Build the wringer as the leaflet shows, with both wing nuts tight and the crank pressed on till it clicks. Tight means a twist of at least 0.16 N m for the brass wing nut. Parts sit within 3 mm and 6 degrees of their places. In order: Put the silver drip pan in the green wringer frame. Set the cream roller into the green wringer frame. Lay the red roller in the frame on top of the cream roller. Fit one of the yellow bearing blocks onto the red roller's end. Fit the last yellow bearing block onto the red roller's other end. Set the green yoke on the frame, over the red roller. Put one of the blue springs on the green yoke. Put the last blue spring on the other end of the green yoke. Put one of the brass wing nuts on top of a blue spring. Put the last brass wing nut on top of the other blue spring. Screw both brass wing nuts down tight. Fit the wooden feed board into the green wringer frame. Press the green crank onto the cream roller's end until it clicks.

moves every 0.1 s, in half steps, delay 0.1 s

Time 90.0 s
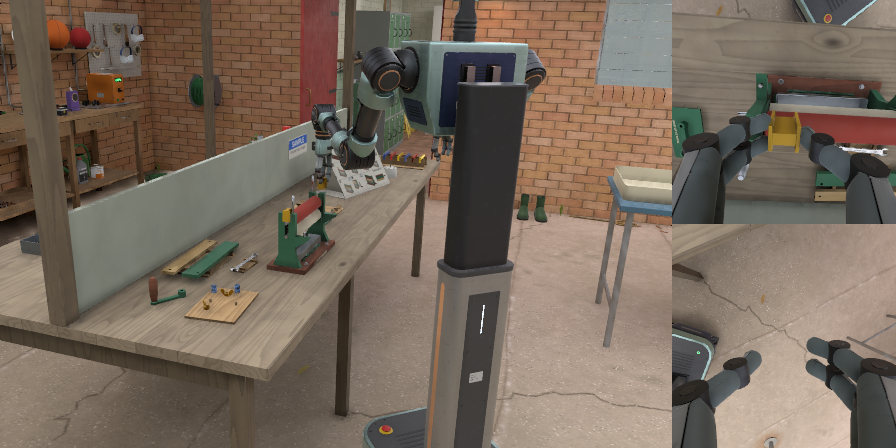C518 R608622860516597520561474575042t500470645i512529646m488528646e624585775 L490633793500600499469499405023t500521645i512480646m488480646e517595721

L491506535
L469510520
L468508509
L480504502
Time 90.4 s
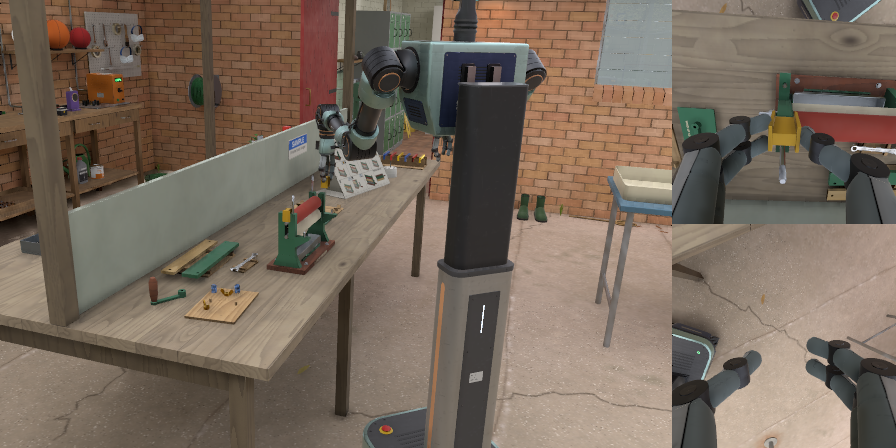C518 R608622860516597520561474575042t500470645i512529646m488528646e624585775 L490635802499600499469499405023t500521645i512480646m488480646e516589728

L490500499
hold
hold
hold
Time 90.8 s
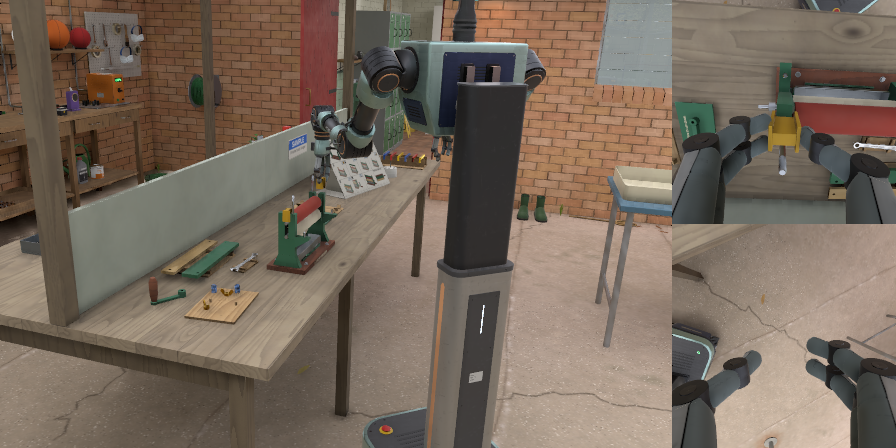C518 R608622860516597520561474575042t500470645i512529646m488528646e624585775 L487636803499600500469499405023t500521645i512480646m488480646e514588729

L501498498
hold
L499498497
L496500499501500498500
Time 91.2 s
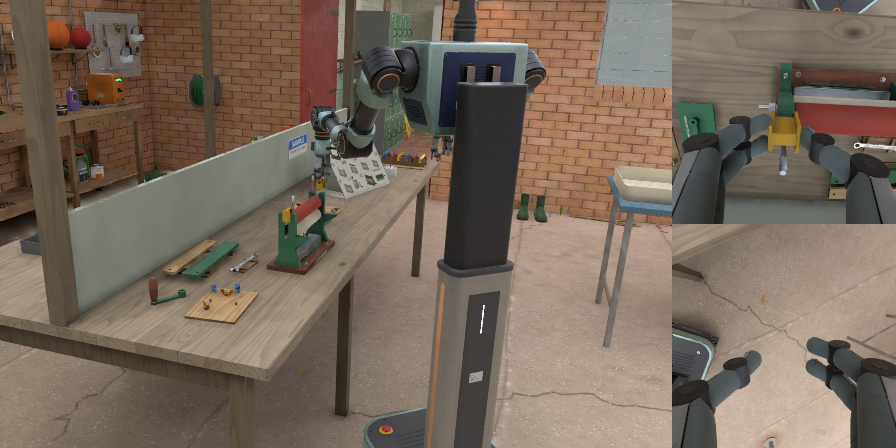C518 R608622860516597520561474575042t500470645i512529646m488528646e624585775 L487636803499600500469499405023t500521645i512480646m488480646e514588729

L492502500
L485504502
L485508502
L489512501503502499500
